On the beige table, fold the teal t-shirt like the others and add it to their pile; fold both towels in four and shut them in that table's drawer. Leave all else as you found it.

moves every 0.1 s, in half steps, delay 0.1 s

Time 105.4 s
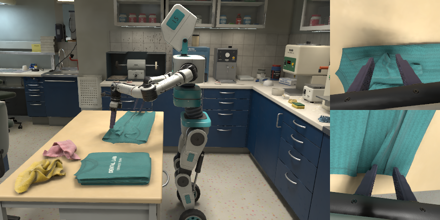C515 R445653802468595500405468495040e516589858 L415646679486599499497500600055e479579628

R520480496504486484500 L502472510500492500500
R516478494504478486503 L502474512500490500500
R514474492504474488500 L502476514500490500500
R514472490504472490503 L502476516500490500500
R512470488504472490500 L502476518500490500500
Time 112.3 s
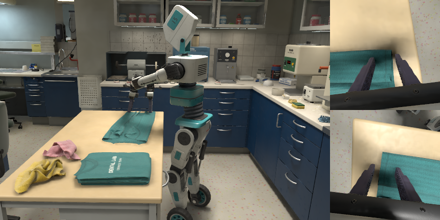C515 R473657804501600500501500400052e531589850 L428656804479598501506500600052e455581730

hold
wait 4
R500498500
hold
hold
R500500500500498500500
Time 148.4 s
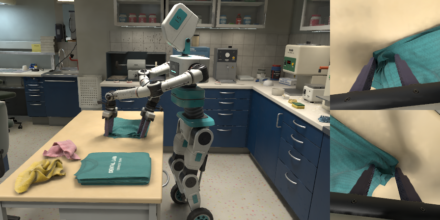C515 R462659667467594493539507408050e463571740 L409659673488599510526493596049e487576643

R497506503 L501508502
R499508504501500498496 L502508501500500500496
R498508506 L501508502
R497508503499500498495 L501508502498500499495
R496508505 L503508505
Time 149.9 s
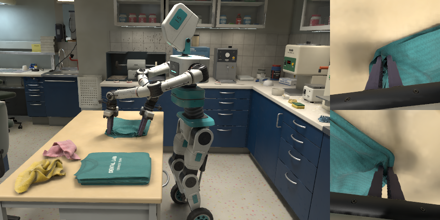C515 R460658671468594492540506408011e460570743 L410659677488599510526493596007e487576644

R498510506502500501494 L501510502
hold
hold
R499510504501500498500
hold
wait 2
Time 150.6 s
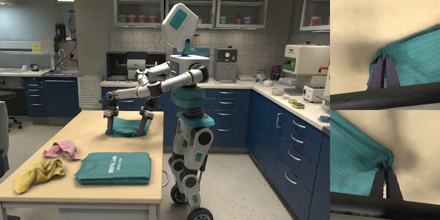C515 R460658671467594492540506408006e460570744 L410659678488599510526494596006e487576644

R501508496502500499513
R505506489502502499533
R508504486
R510502488499500498535
R506494495496498499500
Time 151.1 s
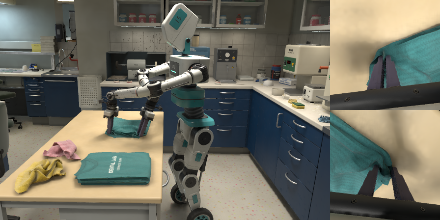C515 R461658669468594493539507408047e462570741 L410659678488599510526493596006e487576644

R507486498491498502506
R510478501489496503500
R510470503489496503507
R510464503489498503500
R509464505489504501500
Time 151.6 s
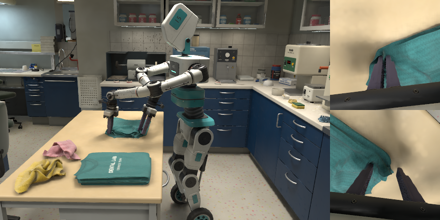C515 R464652669466593484542499409060e459568745 L410659678488599510526493596006e487576644

R505476506481534494500
R501494502473566486500
R500502500468580480500
R498502499468584482500
R498502499468584482500
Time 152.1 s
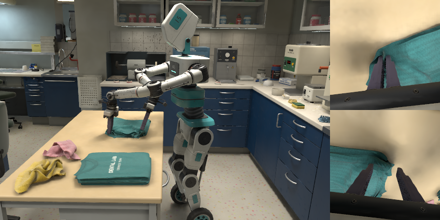C515 R465648670466592480493476403060e456570749 L410659678488599510526493596006e487576644

R499500498468582482500e507544510
R498500499468582480500
R500502500468584480500
R498502499468584482500
R498500499468582482500
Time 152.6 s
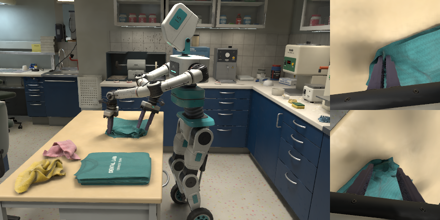C515 R465648670465592480424460449060e458581752 L410659678488599510526493596006e487576644

R500500500468582482500
R500500500468584482500
R498500499468584482500e516532503
R498502499468584482500e510520501
R498502499468582482500e504506499
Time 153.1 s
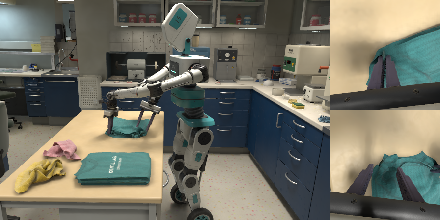C515 R465648670464591479409472532060e463591754 L410659678488599510526493596006e487576644

R500500500468582482500e498496499
R500500500468584482500e495490496
R498502499470578483500e503502497
R495510496484550489500
R492516493501520496500
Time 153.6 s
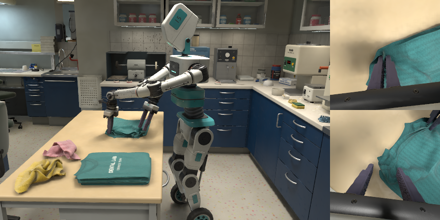C515 R465648670464591480455502589060e463592753 L410659678488599510526493596006e487576644

R490518493508506500500
R490520493510502501500
R490520493510502501500
R492518493508502502500
R495512496504502501500
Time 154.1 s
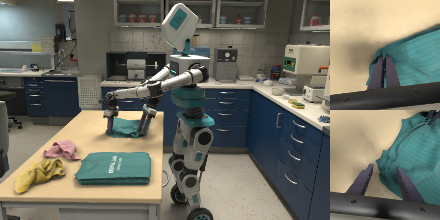C515 R462653668463592489461495592060e467592748 L410659678488599510526493596006e487576644

R499504498
hold
R498500499
hold
hold
hold
R498502499
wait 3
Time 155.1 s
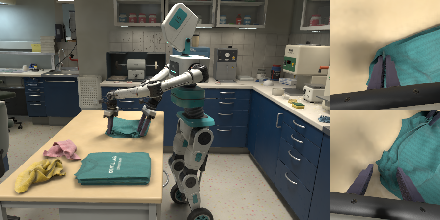C515 R462654667462592490461494592060e468592746 L410659678488599510526493596006e487576644

R496506505501500498500
R495514509504500495500
R495516509504500495500
R496514507502500494500
R497510503
hold
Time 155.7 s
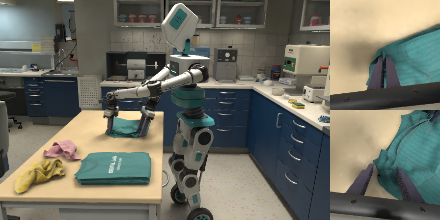C515 R461657669466594492461493592060e467593747 L410659678488599510526493596006e487576644

R500502500
hold
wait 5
R498504499
R498506499
R500506500
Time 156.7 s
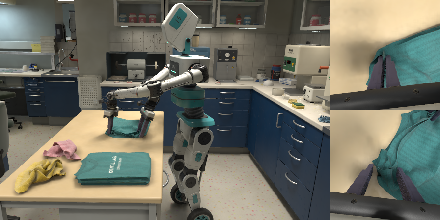C515 R461658669466594492461494592060e467593748 L410659678488599510526493596006e487576644

hold
R498506499
hold
R499506502
R498508501500500500495
R497508503
R496506505501500498490
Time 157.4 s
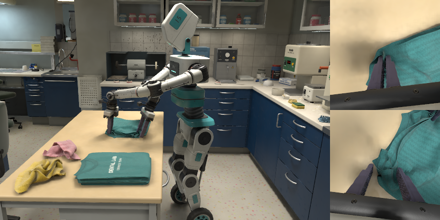C515 R461659669466594492461493592060e468593747 L410659678488599510526493596006e487576644

hold
R497508503498500499492
R496508505
R499508504499500498496
R496508505
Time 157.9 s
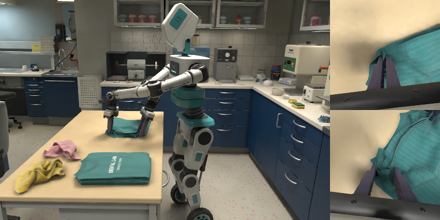C515 R460658670465593493461493592039e467593748 L410659678488599510526493596006e487576644

R496508505501500498494
R496510505
R497510503498500499495
R496510505
R496510505499500498495
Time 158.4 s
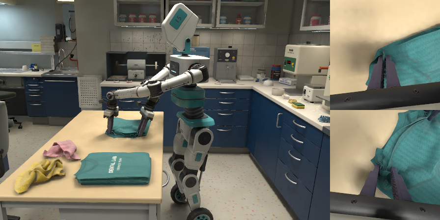C515 R460658671465594492461493592028e466593750 L410659678487599510526494596006e487576644

R496510507501500498500
R496510505501500498494
R496510507
R496510507500500500490
R495508511500500500490
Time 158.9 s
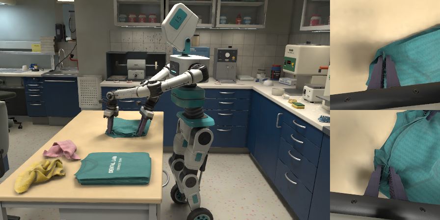C515 R459658672466594492461493592011e466593751 L410659678487599510526493596006e487576644

R494508513501500498495
R495510509501500498495
hold
hold
hold
R498496508499504498500 L501496504497500497500
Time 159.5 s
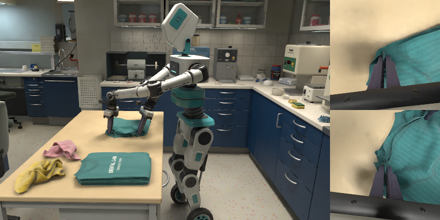C515 R459658674466594492460494592006e465594752 L410659678487599510526493596006e487576644

R499482510 L502482507495498494500
R500474508497504497500 L500474508495498496490
R502470507496506499500 L500468506495498496500
R502468507496506499500 L500466506495498496500
R500468506496504499500 L498468506495498496500
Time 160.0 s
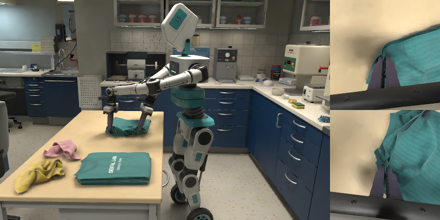C515 R459652676467594491464497593006e463593755 L411653679491599506524497597006e485573646

R500468506497504497500e485482508 L498468506495498496500
R503472505497504497500e482472505 L501470504495498496500
R501484504e487478502 L501482502497498497500
L501494502
R500500500
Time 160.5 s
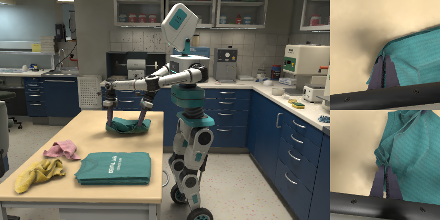C515 R459646677468594489467500594006e459588756 L411646680494600502522500597005e483569649

hold
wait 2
R502502501
hold
R502500499
hold
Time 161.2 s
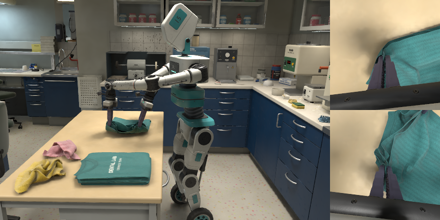C515 R459646677468594489467500594006e459588756 L411646680494600502522500597005e483569650

hold
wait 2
R501484504 L499484504498498499500
R502468507498502499500 L498468506498496499500
R501462511 L499460510499496498500
R500462513e486474504 L499462510501494498500
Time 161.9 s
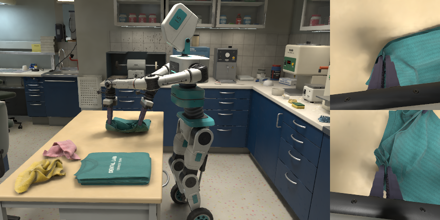C515 R460642678468594489467500594006e459587756 L411642681494600501521500598005e483567650

R502460513500502500500e482462503 L499462512499494498500
R504460516e484464506 L500460513499496498500
R505460520e483462510 L500460515498496499500
R505460520e483456510 L500458515500494500500
R504460522500498500500e482450513 L502458515501492498500
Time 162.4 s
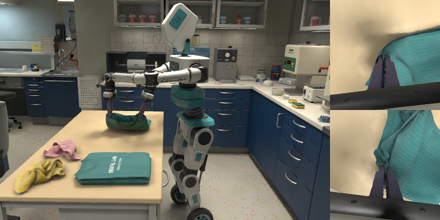C515 R460631682468594489468501595006e454578759 L410631684496600500516501599005e481562653

R503458526500496500500e479446521 L502458515499490498500
R502458530501496498500e480444525 L501458517499488498500
R501456532502496499500e484448527 L501456519501488498500
R502454536502494499500e487460530 L502454521501490498500
R501454538501494498500e487456538 L502454521499488498500
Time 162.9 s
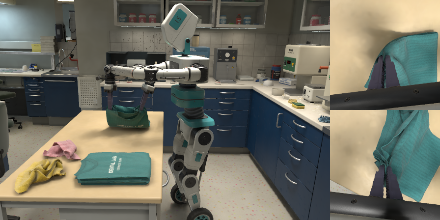C515 R461619689468594488465501594006e449563764 L411620689498600500507500600005e480556657

R500456542501494498500e488450540 L503454524499488498500
R500456542501494498500 L502456521501490498500
R503474526 L502474513501494498500
L501492504
R498500499
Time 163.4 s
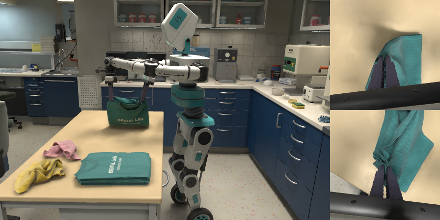C515 R462608699470594486460501592006e446554774 L412608695500600500498500600005e480549664

hold
hold
hold
hold
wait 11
R502478513500496500500 L501478502500494500500
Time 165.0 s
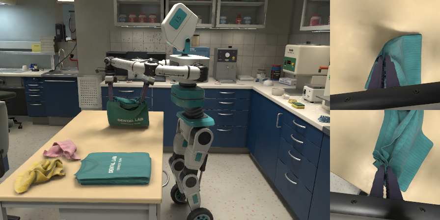C515 R461608699470595487461501592006e446554774 L412608694500600499498501600005e480549664

R502458528502492499500e498462529 L502458507501488498500
R503452534502492499500e500446535 L504452509501486498500
R503454532501492498500e502456536 L506454508501486498500
R502456528501492498500e503468534 L505456504501486498500
R500458527502492499500e502478530 L505458504501486496500
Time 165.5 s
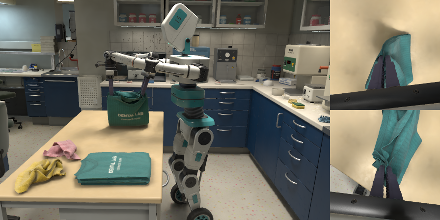C515 R462597707472595485454500589006e446545781 L412598696502600500487500599005e480544668

R498460529502492499500e502482528 L506460502499488496500
R498464529502492499500e505472533 L506462502499488498500
R499466525503492497500e508462536 L506464500501486498500
R498468522503490497500e508470536 L507468498501486498500
R498470522501484498500e507488533 L507468496501482498500
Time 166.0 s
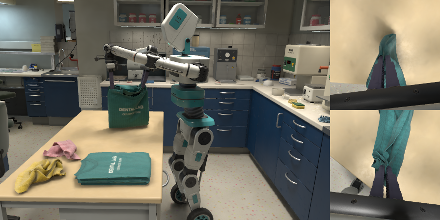C515 R461587714475596485447500585006e448537790 L414587696504600501475500597005e481538675

R497470524500478500500 L509470496501476498500
R495470526500476500500 L513470491501474498500
R495472524500476500500 L515472486502476499500
R493472523502476501500 L518472482503476497500
R493474523502476501500 L520474481501474496500
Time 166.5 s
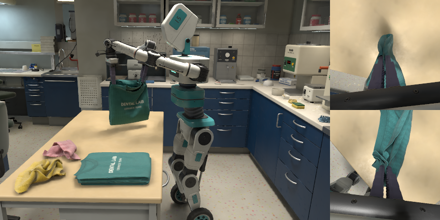C515 R460579720479596480431500572006e449536801 L417579694505600503455499589005e482534672

R491476522500474500500 L522476481501474498500
R492478521500474500500 L523476479502476499500e508488444
R491478516500476500500 L523480479503476497500
R490482514500476500500 L524482482501474496500
R490486512502476499500 L523486484501474498500
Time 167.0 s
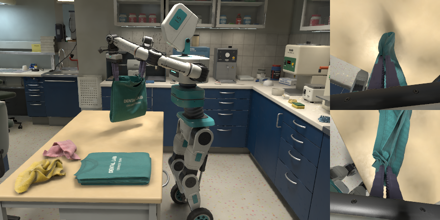C515 R458572726484595475416500554006e451537809 L423573688506600506435499576005e484532659

R489488509502476499500 L523488486501474498500e515488456
R488490505500476500500 L524492488501476496500e517480463
R489494503500476500500 L524492490501476496500e518480468
R489494501501476498500 L523494492501476498500e518482468
R489494501501476498500 L522494490501476498500e517482472
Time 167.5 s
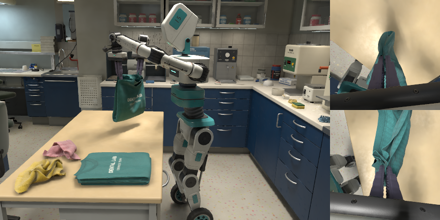C515 R455570728491596473405500533006e451540812 L430570685507599508419501558005e487529648

R487496500501476498500 L524494490499478496500e517486476
R487496502501476498500e502500507 L523494492499478496500
R489494503501476498500e505490510 L523496492499476498500
R487494500501476498500e502496507 L526494491501476498500
R488496499499476498500e499502498 L526494491501478498500
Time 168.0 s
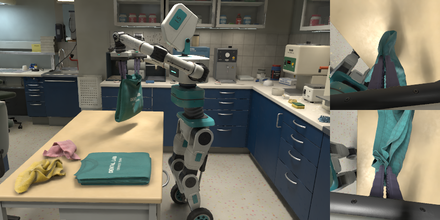C515 R451569728499596472401502510006e452541813 L436569683507599509408503539005e492525640

R488496499501476498500 L525496493499478498500
R487496500501476498500 L525496493499476498500
R487496500501476498500e498498493 L528496491501476496500
R488498499501476498500e501486496 L527496493501476496500
R486498498501476498500e500490494 L527496493499476498500
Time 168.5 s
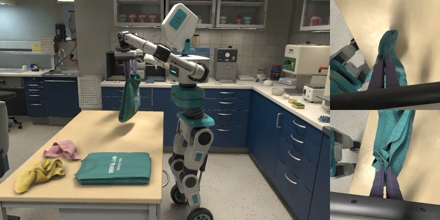C515 R448568728508596472401505487006e451541811 L443568680507599510402505518005e496524633

R486498498501476498500e500488492 L527498493499478498500
R486498498501476498500e501484490 L527498493501478498500
R487496496501476498500e498488485 L529498492499476498500
R485498496501476498500e498488485 L529498494499476496500
R485500494501476498500e498484485 L528498496501478496500e524486482
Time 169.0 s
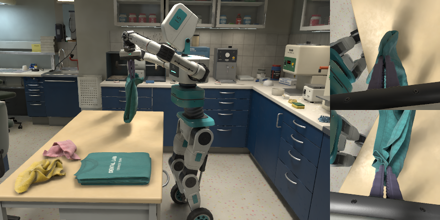C515 R444567727517596475407507464006e451538808 L451567679506599511400507495005e502523626

R487500494501478498500e499490483 L526498495501478498500e528478483
R492498498500486500500 L518498495499486498500e519486491
L507500498e507494498
hold
L499500502500500500500
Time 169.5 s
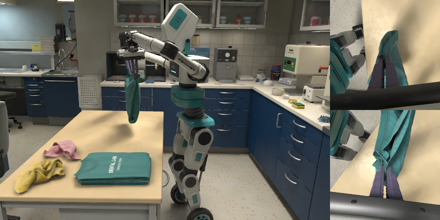C515 R442567726521595478412508453006e450535805 L456567678507599512402509483005e506520623

hold
hold
hold
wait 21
B499500500
B493500500
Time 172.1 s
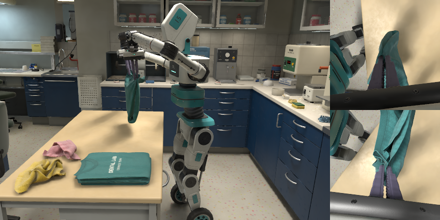C515 R442567726520595478412508453006e451535805 L456567678507599512402509483005e507520623

B481500500
B467500500
B455500500
B446500499
B441500499
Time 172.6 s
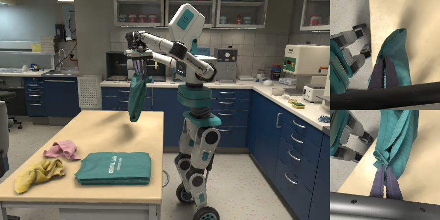C515 R457567731521595478412508453006e463535809 L471567682507599512402509483005e519520627

B440500500
B442500500
B448500500
B456500499
B467500499
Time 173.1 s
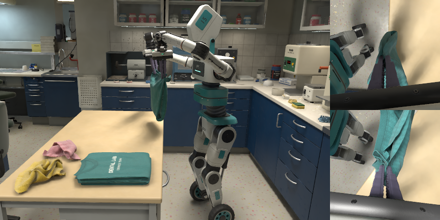C515 R488567740520595478412508453006e494535818 L502567691507599512402508483005e550520636

B480500500
B493500501
R494502498501498498500 L495502496 B500500505
B501500512
B500500521
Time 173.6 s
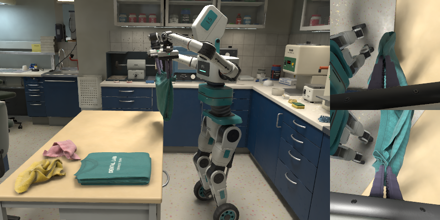C515 R494567740521595478413508451006e502535819 L509567692507599512402509482005e561520638

R505498497 B500500529
B499500537
B499500544
B500500551
L503498499 B500500557
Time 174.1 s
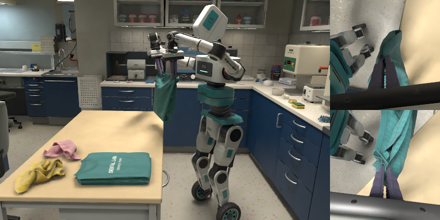C515 R496567726524595481420508440006e495535807 L517567680505599513405509469005e573520634

L501500498500498500500 B500500563
R501500498 B500500568
B500500572
B500500576
L503498500 B500500578
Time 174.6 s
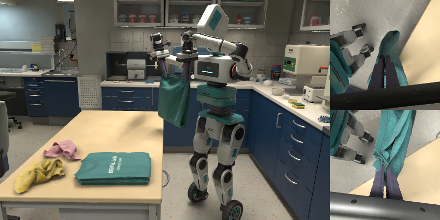C515 R506567698528595488438508422006e484535778 L537567659501599514417509445005e602520629

B500500580
B500500581
L500500500 B500500581
B500500580
B500500578
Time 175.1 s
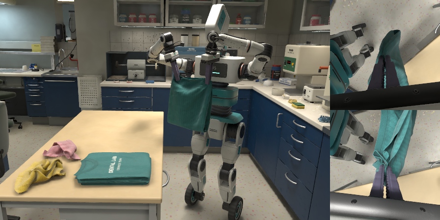C515 R525567670530595497465509407006e480535739 L568567643497599513437509423005e639520634

B500500576
B500500573
B500500568
B500500563
B500500558
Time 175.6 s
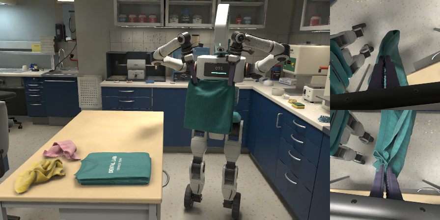C515 R550567651530595506493509401006e488535704 L598567637494599512461509408005e669520648

B500500552
B500500545
L498500500 B500500538
R498498500 B500500530
B500500522
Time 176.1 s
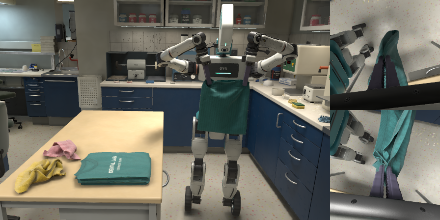C515 R568567643528595511510508401006e498535682 L618567637492599511478509403005e687520662

R498500500 B500500514
R496500502 L498498500
B503500501
R498500500 B508500500
B514500500
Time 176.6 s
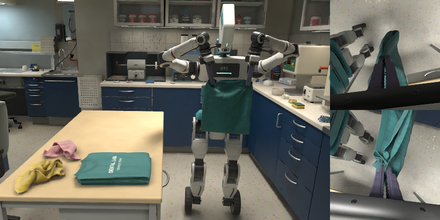C515 R571567642528595512514508401006e501535677 L621567637491599510482509402005e690520666

R502502496500500500500 B521500500
R500500498 B527500500
B532500500
B537500500
L500500498500500500500 B543500500
